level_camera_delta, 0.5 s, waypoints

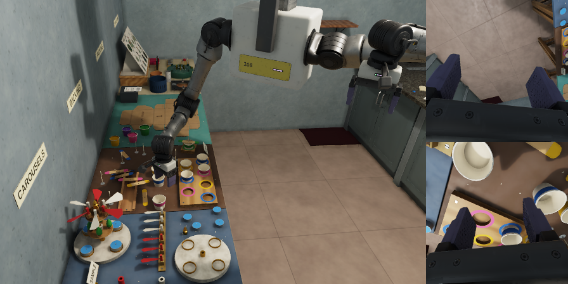R -179 893 1139, 0 100 1, -74 -1 67, 68. L 432 373 824, 0 100 0, -88 0 47, 94. Base. Camera 1000, 1 53 85, 100 -3 0

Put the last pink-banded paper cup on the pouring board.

R479520444499483500500 L500500500500500500500 B500500500
